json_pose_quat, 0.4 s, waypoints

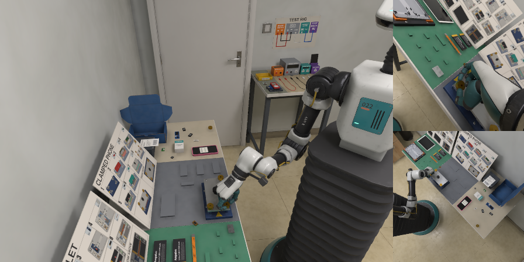R 404 -297 51, 1 1 -100, 96 -29 0, 9, tips 10 30 106, 20 65 108, 7 44 63, -10 42 57, -22 41 52. Base. Camera 926 109 839, -57 -62 -54, -72 70 -4
{"arm": {"position": [0.404, -0.297, 0.051], "rotation": [0.001, -0.802, -0.598, -0.004], "gripper": 0.009, "thumb": [0.010, 0.030, 0.106], "index": [0.020, 0.065, 0.108], "middle": [0.007, 0.044, 0.063], "ring": [-0.010, 0.042, 0.057], "little": [-0.022, 0.041, 0.052]}, "base": [0.000, 0.000, 0.000]}

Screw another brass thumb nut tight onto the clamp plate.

{"arm": {"position": [0.404, -0.302, 0.050], "rotation": [-0.001, -0.804, -0.595, -0.001], "gripper": 0.013, "thumb": [0.009, 0.026, 0.107], "index": [0.020, 0.068, 0.108], "middle": [0.007, 0.044, 0.064], "ring": [-0.009, 0.041, 0.057], "little": [-0.021, 0.041, 0.051]}, "base": [0.000, 0.000, -0.001]}
